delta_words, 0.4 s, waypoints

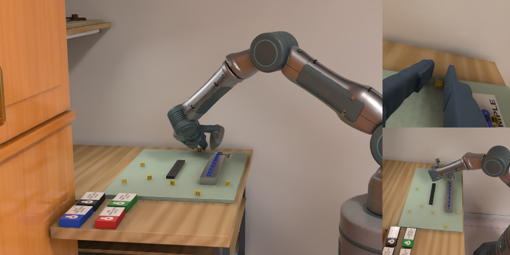R 31 500 2096, 25 50 83, 96 1 -29, 22. Base. Camera 536, 0 21 98, 100 1 0

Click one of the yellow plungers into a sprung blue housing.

R down 3 tipaway 0 close 5 B500500500
